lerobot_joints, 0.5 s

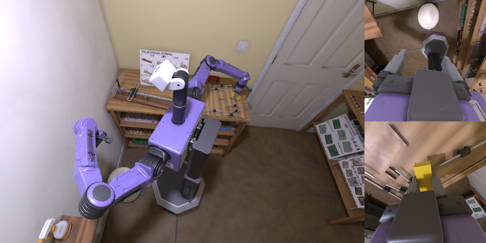R joints 146 80 -115 75 95 -75 -124, -188 -699 77, 0 -1 -100, -16 -99 1, 35. L joints 170 53 27 126 -24 -95 73, 379 250 323, 0 0 -100, 0 -100 0, 94. Torso joints 785. Base. Camera -140 479 1233, 18 -53 -83, -91 -41 6
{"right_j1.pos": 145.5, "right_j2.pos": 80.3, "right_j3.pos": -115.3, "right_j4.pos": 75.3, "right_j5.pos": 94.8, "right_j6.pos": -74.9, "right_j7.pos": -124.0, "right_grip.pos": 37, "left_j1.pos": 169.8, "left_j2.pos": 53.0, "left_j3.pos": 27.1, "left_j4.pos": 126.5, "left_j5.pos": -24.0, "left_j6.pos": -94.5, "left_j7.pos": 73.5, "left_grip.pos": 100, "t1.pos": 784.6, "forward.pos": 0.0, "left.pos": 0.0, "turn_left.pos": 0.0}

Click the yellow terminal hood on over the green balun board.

{"right_j1.pos": 140.0, "right_j2.pos": 51.2, "right_j3.pos": -94.3, "right_j4.pos": 106.3, "right_j5.pos": 81.1, "right_j6.pos": -57.1, "right_j7.pos": -112.9, "right_grip.pos": 0, "left_j1.pos": 169.8, "left_j2.pos": 53.0, "left_j3.pos": 27.0, "left_j4.pos": 126.4, "left_j5.pos": -24.0, "left_j6.pos": -94.6, "left_j7.pos": 73.4, "left_grip.pos": 100, "t1.pos": 784.5, "forward.pos": 0.0, "left.pos": 0.0, "turn_left.pos": 0.0}
